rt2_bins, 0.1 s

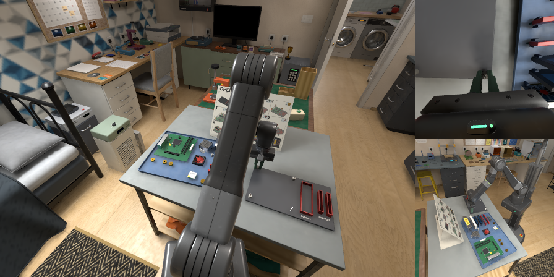R 521 -269 35, 0 0 -100, 31 95 0, 12. Base. Camera -83 -4 744, 76 -2 -65, -3 -100 0

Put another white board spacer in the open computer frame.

0 128 127 127 128 128 128 254 128 128 128
